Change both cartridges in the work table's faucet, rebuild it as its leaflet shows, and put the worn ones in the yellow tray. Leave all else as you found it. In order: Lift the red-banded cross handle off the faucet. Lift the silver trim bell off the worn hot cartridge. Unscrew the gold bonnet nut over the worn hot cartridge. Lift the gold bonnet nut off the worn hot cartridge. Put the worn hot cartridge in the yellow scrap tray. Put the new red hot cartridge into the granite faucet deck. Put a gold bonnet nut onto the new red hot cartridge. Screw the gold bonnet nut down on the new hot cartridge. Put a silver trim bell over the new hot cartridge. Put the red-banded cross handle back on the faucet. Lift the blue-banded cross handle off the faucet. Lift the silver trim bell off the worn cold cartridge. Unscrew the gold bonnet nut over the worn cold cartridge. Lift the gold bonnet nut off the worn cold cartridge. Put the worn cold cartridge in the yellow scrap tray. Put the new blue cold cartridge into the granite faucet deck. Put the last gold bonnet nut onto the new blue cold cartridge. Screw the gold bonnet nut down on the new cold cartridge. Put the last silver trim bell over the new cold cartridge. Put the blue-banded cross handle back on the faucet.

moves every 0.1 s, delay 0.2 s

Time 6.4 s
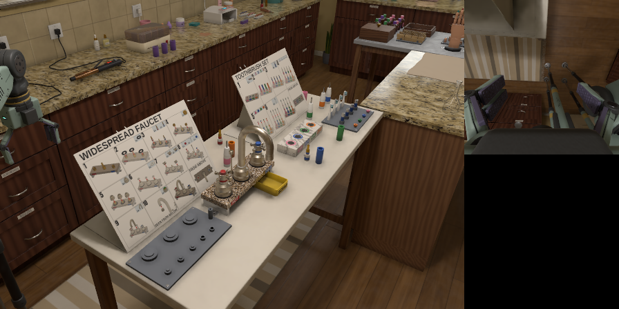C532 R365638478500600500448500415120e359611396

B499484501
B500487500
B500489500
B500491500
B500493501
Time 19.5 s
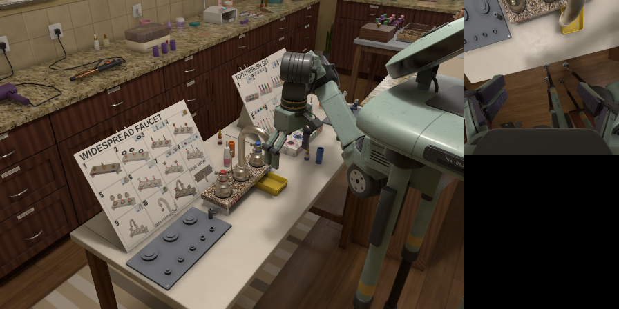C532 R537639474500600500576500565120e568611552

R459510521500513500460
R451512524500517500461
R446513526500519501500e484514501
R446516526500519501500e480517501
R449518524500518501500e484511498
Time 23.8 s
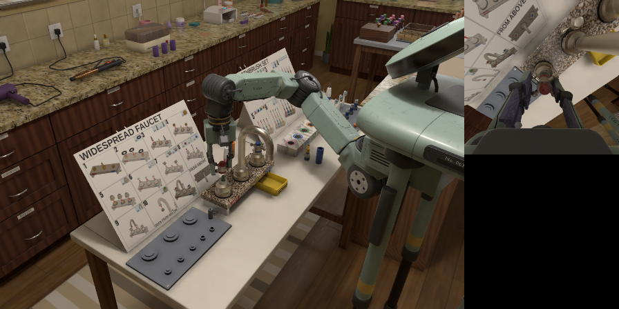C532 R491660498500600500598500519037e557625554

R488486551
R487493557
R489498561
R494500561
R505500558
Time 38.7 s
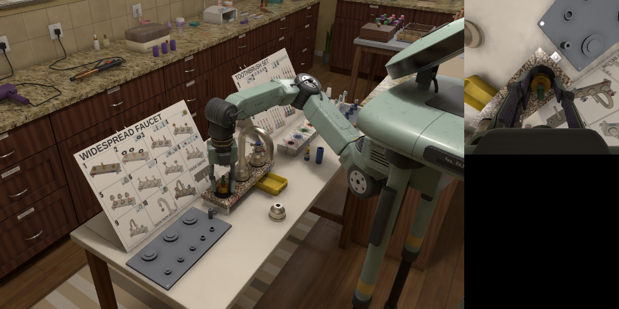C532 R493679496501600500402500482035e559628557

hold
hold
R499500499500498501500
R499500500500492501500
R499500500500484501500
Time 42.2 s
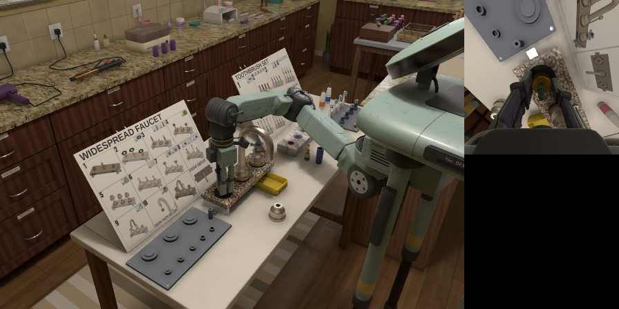C532 R493678496500600500450500586034e553641559

R500500500500500500500
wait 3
R500500500500501500510
hold
R500500500500500500500
hold
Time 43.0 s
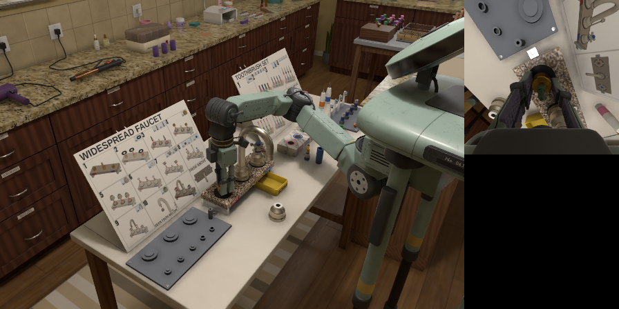C532 R493678496500600500449500586035e553641559

R499500500500508500500
R499500500500528500500
R499500499501545500500
R499500499501551500500
R500500500500551501500
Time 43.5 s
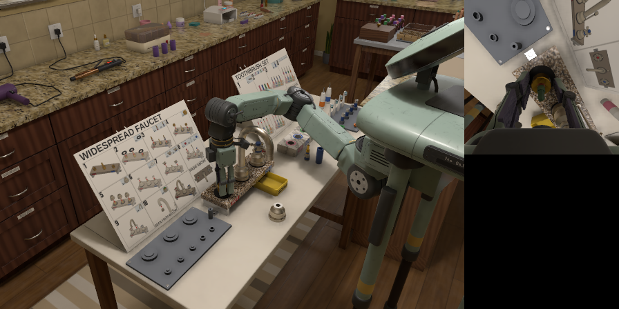C532 R493678496500600500467500594044e554639559

R500500501500551501500
R500500501500551500500
R500499500499551500500e503494499
R500500500499552500500
R500500500500552500500e500500500
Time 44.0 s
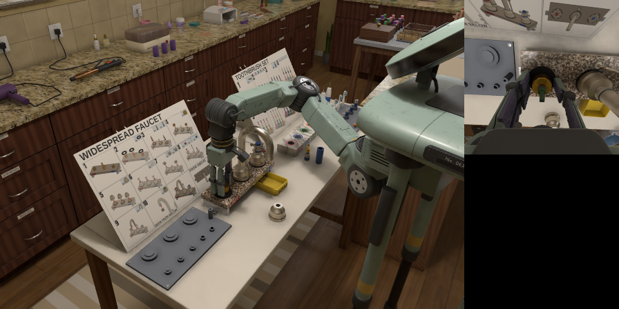C532 R492678496500600501567499575044e558629558

R500500500500551500500e499501500
R500500499500552500500e498504501
R501500500500552500500e500500500
R500500500500552500500e499503501
R500500500500552500500e501499500
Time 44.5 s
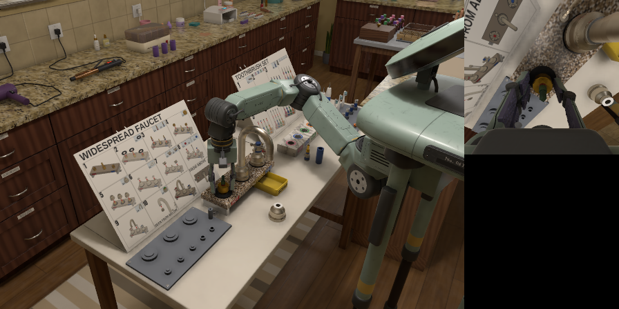C532 R492678496500600500600500496044e558629558

R500500500500551500500e501498499
R500500500500552500500e501498499
R500500500500551500500e499501500
R500500500500551500500e499500500
R500500499500551500500e499501500
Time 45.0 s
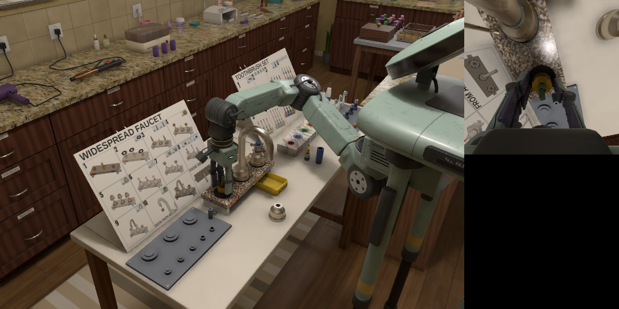C532 R492678496500600500542500409044e558629558

R500500500500551500500e500500500
R500500500500551500500e499502500
R500500500500551500500e500501500
R500500500500552500500e499501500
R500500500500543500500e498504501
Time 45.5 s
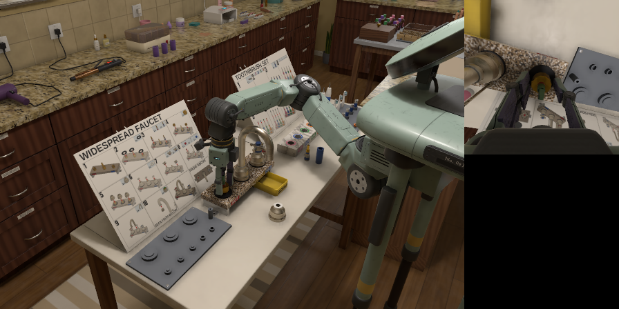C532 R493678496500600500449500414044e558629558

R500500500500524500500
hold
hold
hold
R500500500500499500480
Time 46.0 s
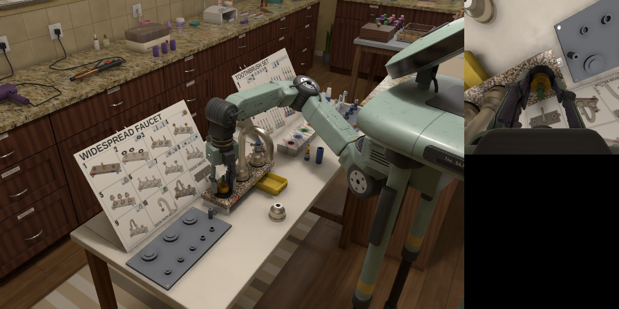C532 R492678496500600500414500450044e558630558

hold
R500500500500500500500
hold
hold
hold
hold
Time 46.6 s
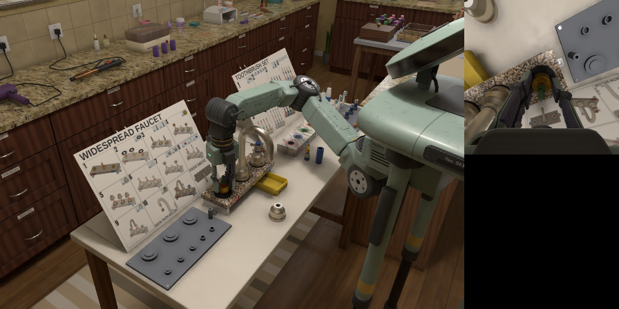C532 R493678496500600500414500449035e558630558

hold
R499500499500492500500
R499500499500472500500
R499500499500455500500
R499500500500449500500
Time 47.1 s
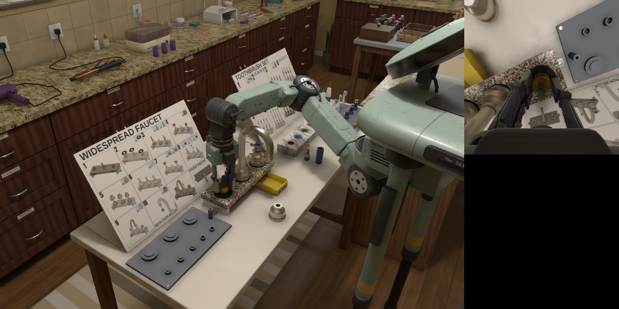C532 R493678496500600500416500445034e557630558

R499500500500447500500
R499500500500448500500e498506501
R499500500500448500500
R499500500500448500500e501498500
R499500500500448500500
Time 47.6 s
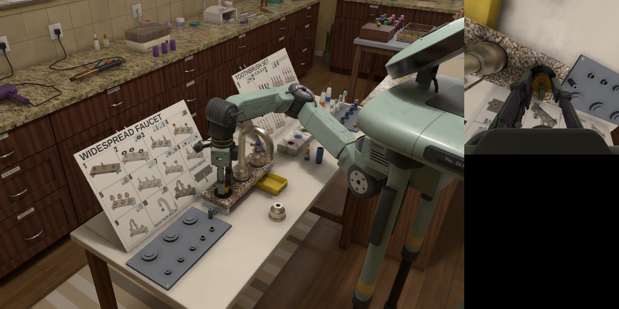C532 R493678496500600500493500400034e555637559

R499500500499448500500e501499500
R499500500500447500500e501498500
R499500500500447500500e499502500
R499500500500448500500e500499500
R499500501500448500500
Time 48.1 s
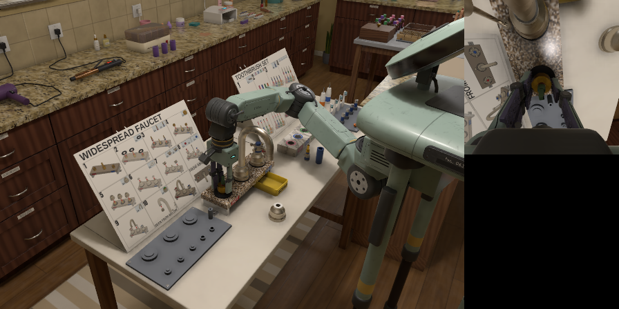C532 R493678496500600501579501438034e555637559

R499500501500447499500e501498500
R499500501500449499500e500498499
R498500500500447499500e500498499
R498500500500447499500e499499499
R498500500500447499500e497502499
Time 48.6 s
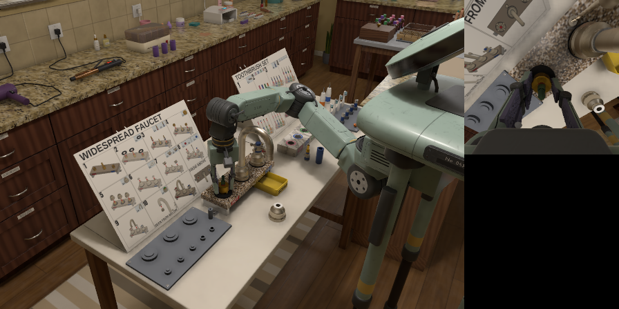C532 R493678496499600500592500540034e555637559

R498500501500449500500e500498499
R498500500500448500500
R498500500500447500500e499497498
R498500500500447500500e499498499
R498500500500448500500
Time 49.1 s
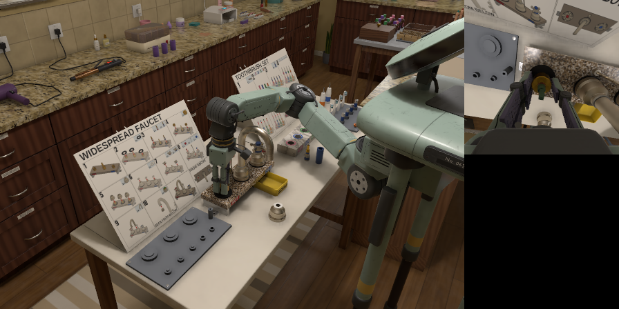C532 R493678496500600500518500598034e555637559

R498500500500456500500
R498500500500477501500
R498500500500492501500
hold
hold
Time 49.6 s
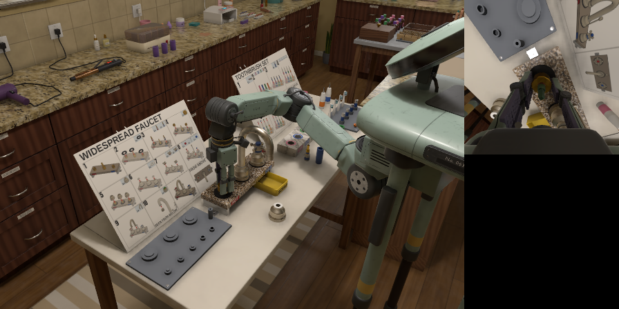C532 R493678496500600500450500586034e553641559

R500500500500500500500
hold
hold
hold
R500500500500500500510
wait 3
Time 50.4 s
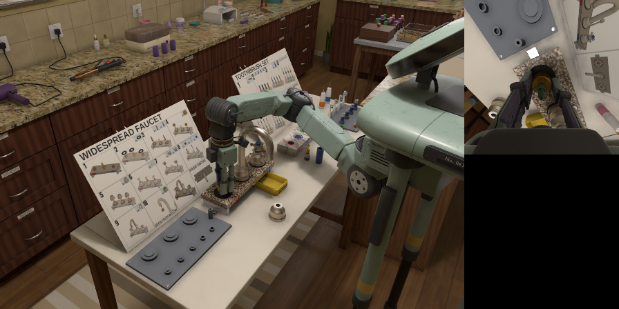C532 R493678496500600500449500586038e553641559

R499500500500505500500
R499500500500524500500
R499500500500543500500
R499500500500551500500
R500500500500552500500
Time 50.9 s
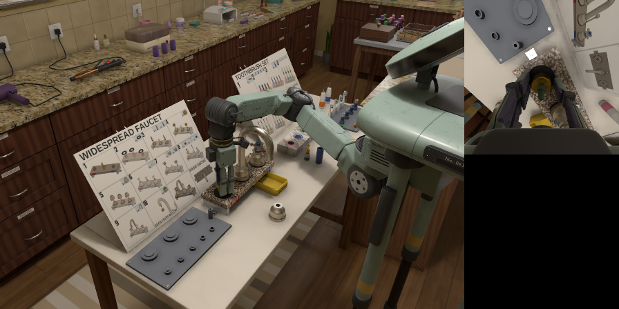C532 R493678496500600500471500596044e554638559

R500500499500552500500
R500500500500552500500
R500500500500552500500e505489498
R500500500500552500500e503494499
R500500500500552500500e502496499
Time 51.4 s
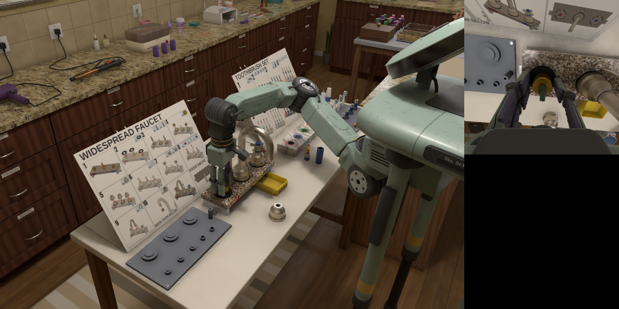C532 R493678496500600500563500577044e558629558

R500500500500551500500e500500500
R500500500500551500500e500500500
R500500500500551500500e499501500
R500500500500552500500e500500500
R500500500500552500500e499502500
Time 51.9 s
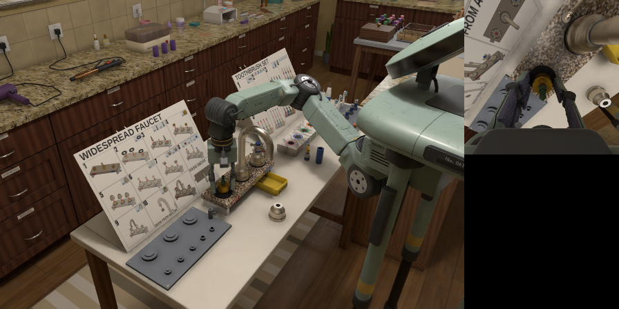C532 R492678496500600500600500500044e558628557

R500500500500552500500e500501500
R500500500500552500500e499501500
R500500500500552500500e500500500
R500500500500552500500e499501500
R500500500500552500500e500500500
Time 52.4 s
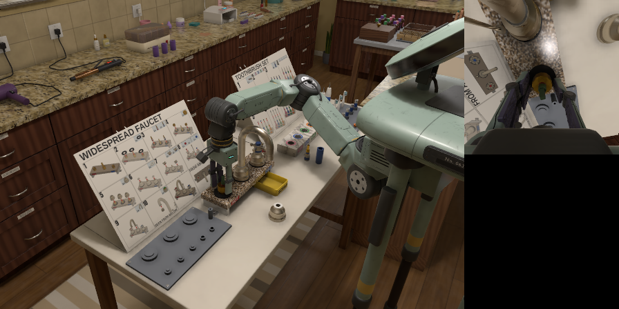C532 R492678496500600500547500412044e558629558

R500500500500552500500e499501500
R501500500500552500500e501497499
R500500500500551500500e500500500
R500500500500551500500e500498499
R500500500500547500500e498503500
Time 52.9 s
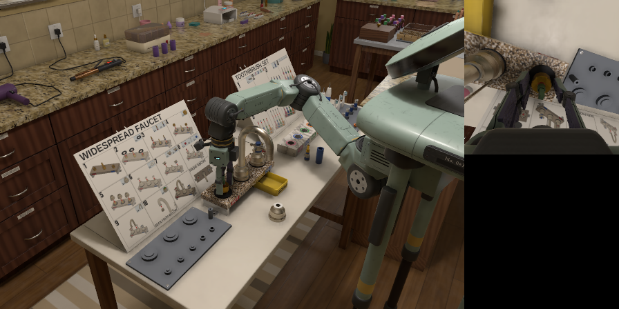C532 R493678496500600500452500412044e558629558

R500500500500528500500e497507501
R500500500500510500500
hold
hold
R500500500500499500480
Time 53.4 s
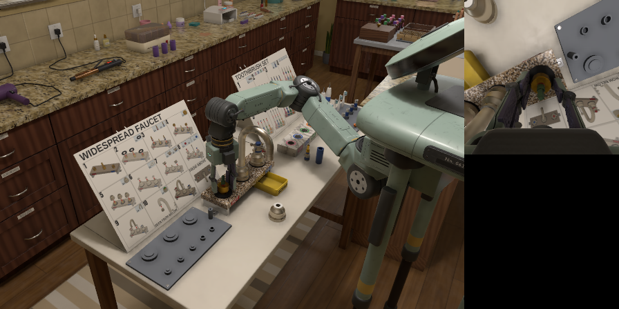C532 R492678496500600500414500450044e558630558

hold
hold
hold
hold
hold
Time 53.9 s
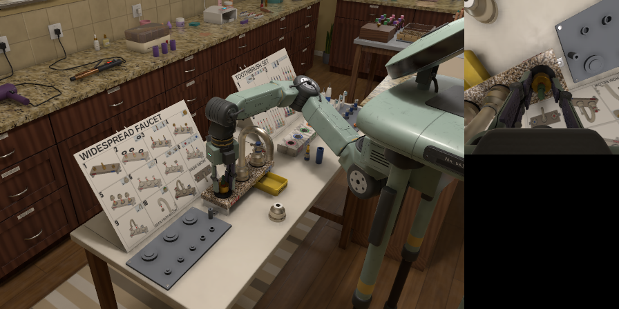C532 R493678496500600500414500449035e558630558

R499500499500495500500
R499500499500476500500
R499500499500458500500
R499500500500450500500
R499500500500448500500
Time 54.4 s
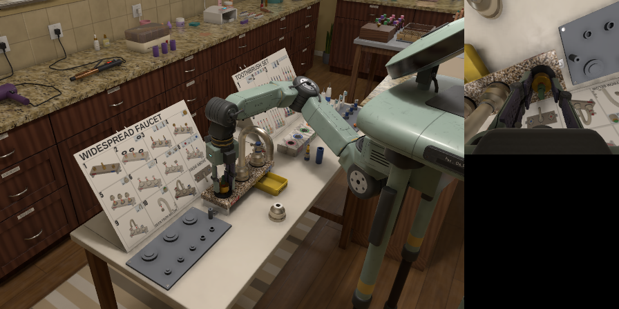C532 R493678496500600500423500437034e557631558

R499500500500447500500e497507501
R500500500500448500500
R500500500500448500500e500500500
R499500500500449500500e501498500
R499500500500448500500e500500500
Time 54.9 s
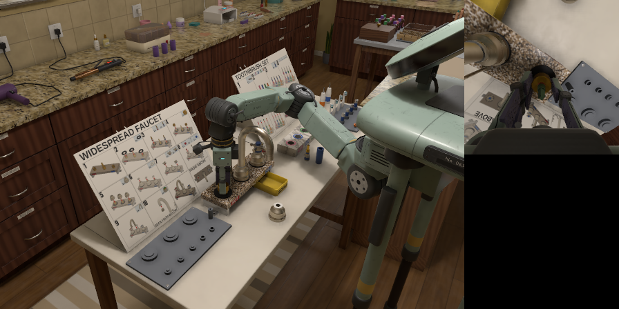C532 R493678496500600500518500402034e554637559

R499500500500449500500e501498500
R499500501500449500500
R499500501500448500500e501498500
R499500501500448500500
R499500501500448500500e501498500
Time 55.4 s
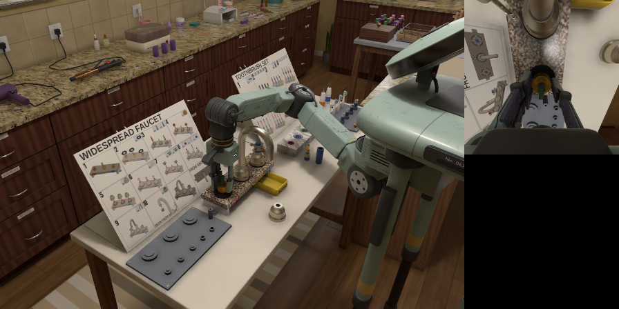C532 R493678496500600500587500451034e554638559

R499500501500448500500e500498499
R499500501500449500500e499501500
R498500501500449500500e499499499
R498500501500449500500e498502499
R498500501500448500500e500496498
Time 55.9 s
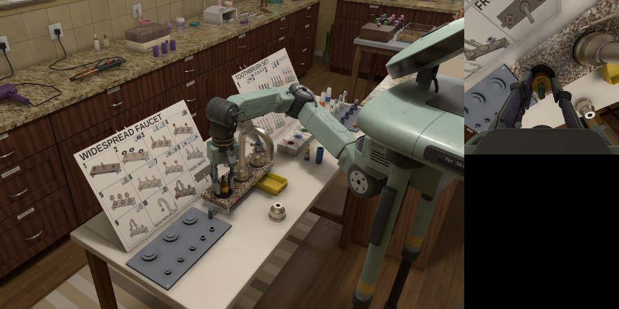C532 R493678496500600500584500554034e555637559

R498500500500448500500
R498500500500449500500e499499499
R498500500500447500500e499497498
R498500500500448500500
R498500500500453500500
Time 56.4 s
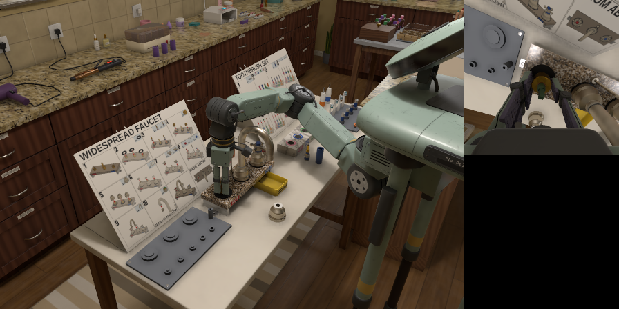C532 R493678496500600500511500599034e555637559

R498500500500473500500
R498500500500491501500
hold
hold
R500500500500500500500
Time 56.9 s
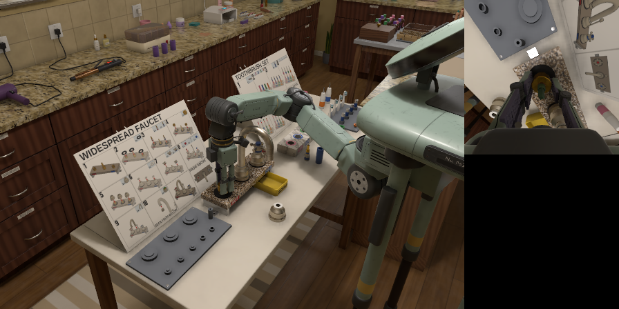C532 R493678496500600500449500586034e553641559

hold
hold
hold
R500500500500500500510
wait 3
R500500500500503500500
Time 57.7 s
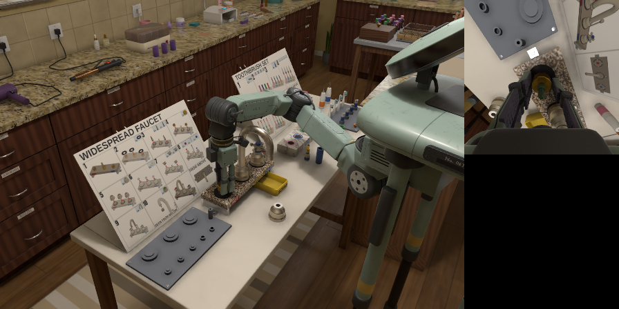C532 R493678496500600500449500586041e553641559

R499500500500521500500
R498500500500541500500
R499500499500551500500
R500500500501553500500
R500500500500552500500
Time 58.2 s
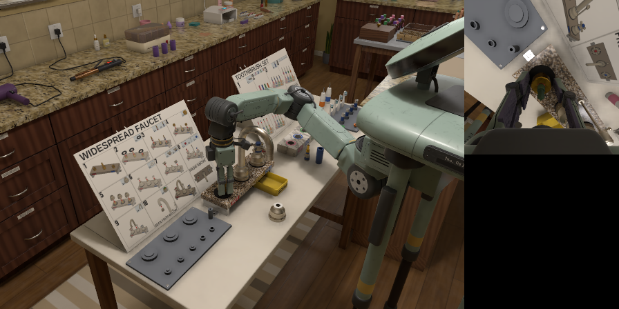C532 R493678496500600500488500599044e555636559

R500499500500553501500
R500500500500552500500e504491498
R500500500500554500500e503494499
R500500500500553500500e502497500
R500500500500552500500e501499500
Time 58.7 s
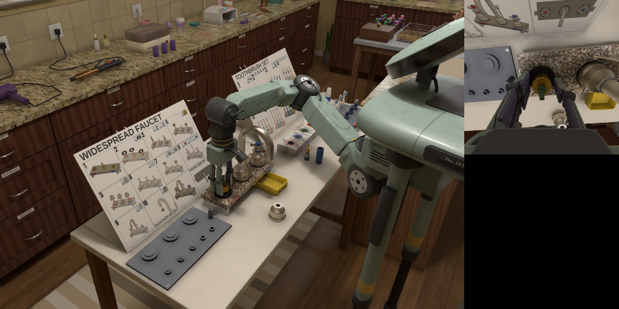C532 R493678496500600500571500570044e558629558

R500500500500553500500e500500500
R500500500500552500500e500500500
R500500500500552500500e500501501
R500500500500554500500e500500500
R500500500500552500500e498504501
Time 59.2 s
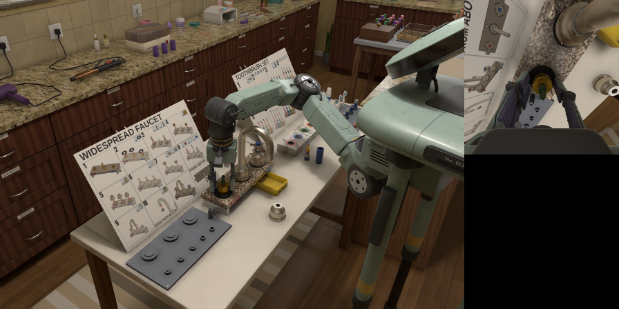C532 R492678496500600500598500478044e558628557

R500500500500553500500e500501500
R500500499500554501500e501499500
R500500500500554500500e501498500
R500500500500553500500e500499500
R500500500500554500500e500499499
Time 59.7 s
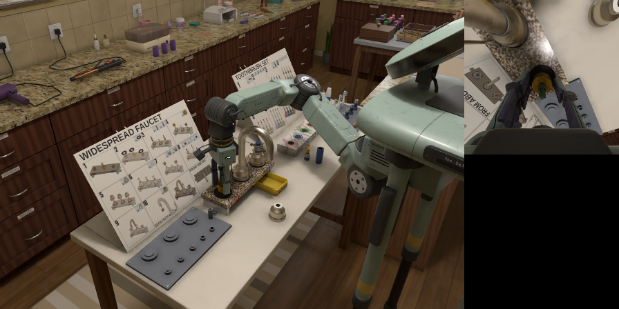C532 R492678496500600500534500406044e558629557

R500500500500553500500e500500500
R500500500500553500500e500500500
R500500500500552500500e498505501
R500500500500554500500e499501500
R500500500500554500500e500498499
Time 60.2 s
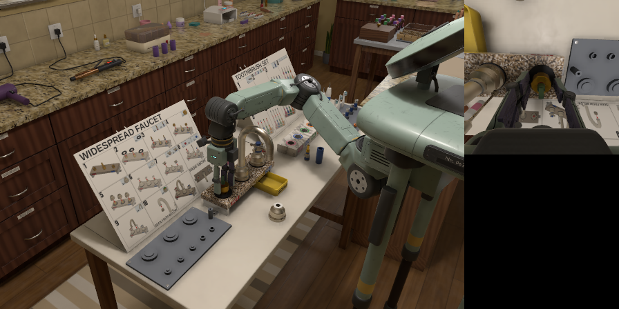C532 R492678496500600500439500421044e558628557

R500500500500550500500e500499499
R500500500500532500500
R500500500500512500500
hold
hold
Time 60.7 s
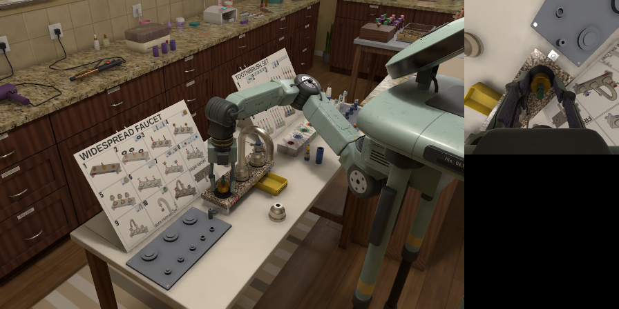C532 R492678496500600500400500499044e558628557

R500500500500499500480
hold
R500500500500500500500
hold
hold
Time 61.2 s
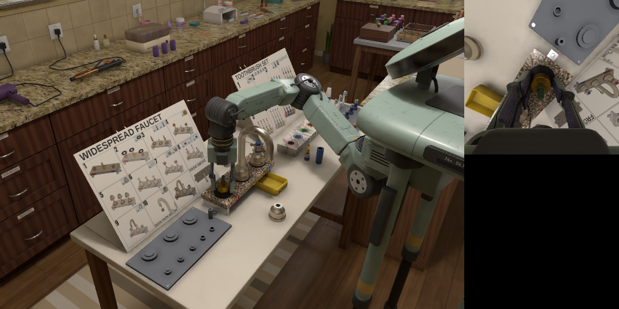C532 R493678496500600500400500499036e559628557

hold
R499500500500498500500
R499500500500480500500
R499500500500458500500
R499500500500448500500e491521504
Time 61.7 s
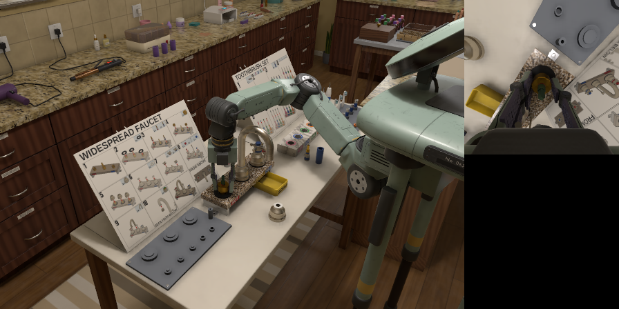C532 R493678496500600500400500494034e558629558

R499500500500445500500
R499500500500445500500e494512501
R498500500500447500500e498503500
R498500500500447500500
R498500500500446500500e500499500
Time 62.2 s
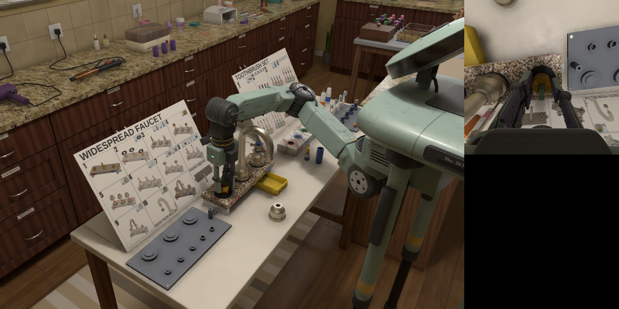C532 R493678496500600500440500420034e555636559

R498500500500446500500
R498500500500446500500e501498500
R498500500500446500500
R498500500500447500500e499502500
R498500500500445500500e501498500
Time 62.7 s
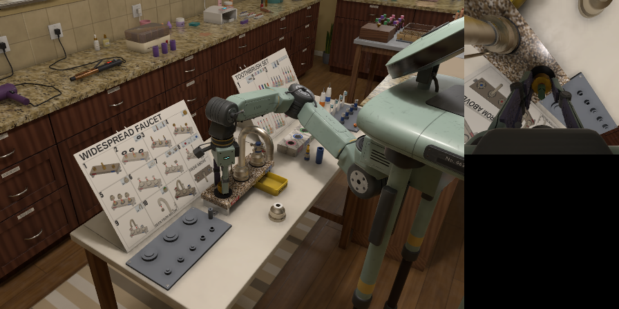C532 R493678496500600500545500411034e554638559

R499500500500445500500e501496499
R499500500500446500500e501498500
R499500500500446500500e498503500
R499500500500446500500e500500500
R499500500500447500500
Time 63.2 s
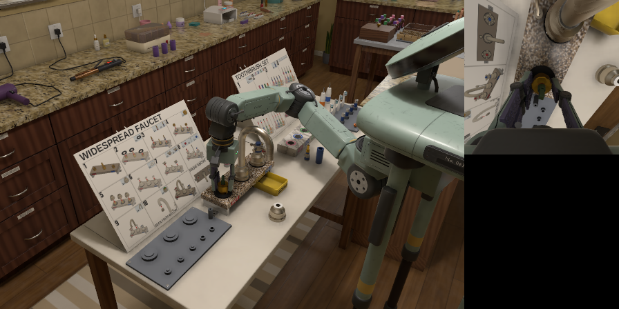C532 R493678496500600500598500482034e555637559

R499500500500445500500e500498499
R499499500500446500500e500497499
R499499500500446500500e499499499
R499498500500446500500e500498499
R499497500500446500500e500496498
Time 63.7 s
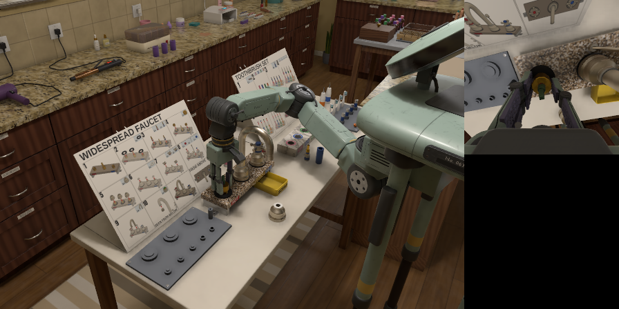C532 R493678496500600500559500581034e555637559

R499497500500448500500e500495498
R499498500500467500500
R499499500500488500500
R499500500
hold
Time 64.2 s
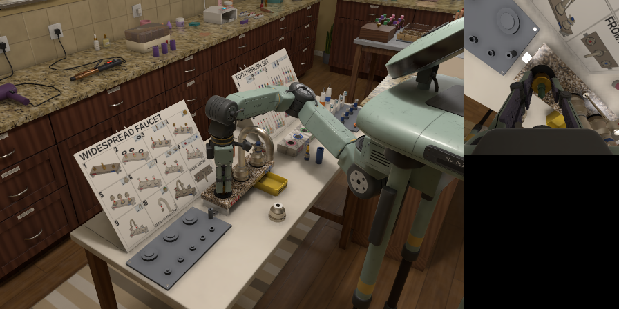C532 R493677496500600500482500598034e555637559

R499499500
R500491500
R500481500
R500472500
R500468501
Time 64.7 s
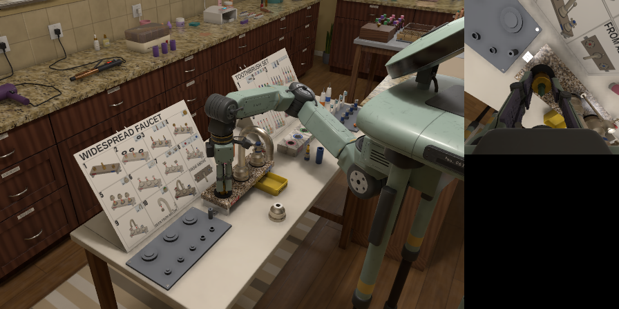C532 R493673496500600500481500598034e555635558

R500468506500501500500
R500469515500502500500
R500474529500503500500
R500480543500504500500
R501488553500504500500
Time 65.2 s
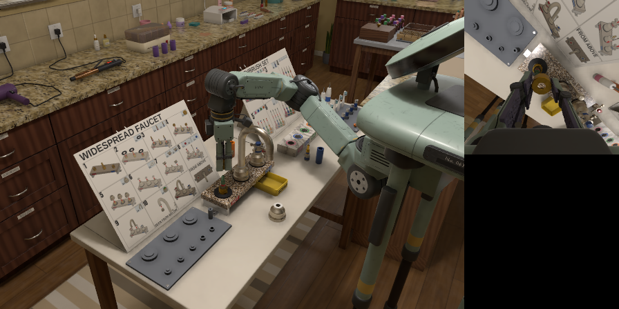C532 R493657501500600500483500599034e556629556

R502494558501505500500
R505497559501505500500
R510499559501505500500e528504514
R521500553501505500500e538496513
R531500546501506500500e547491512
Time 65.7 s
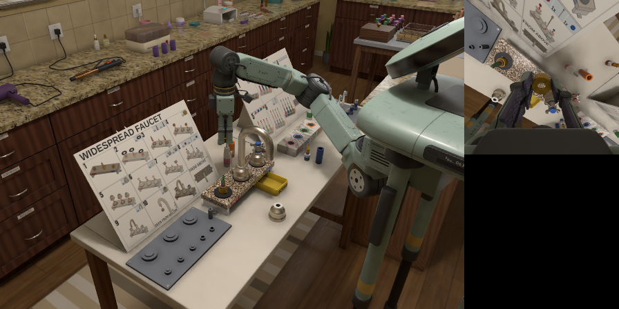C532 R495652534500600499493501600034e571631565

R542499534500506500500e550495511
R551500525500505499500
R555502516500505499500
R557505510500506499500e558505504
R553513506500505499500e559499497
